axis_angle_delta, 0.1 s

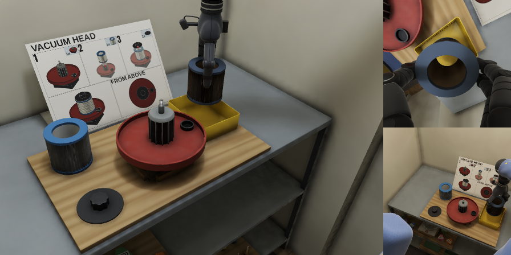R 828 -225 205, -1 0 -100, 80 -60 -1, 102, tips 0 -64 177, 15 61 178, -15 61 178. Base. Camera 116 386 679, 63 -50 -59, -59 -80 5

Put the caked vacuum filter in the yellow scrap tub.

position: 0.2 0.1 -2.0; gripper: 8.7; thumb: 0.0 3.2 -0.2; index: 0.0 -3.0 -0.3; middle: 0.0 -2.6 -0.2
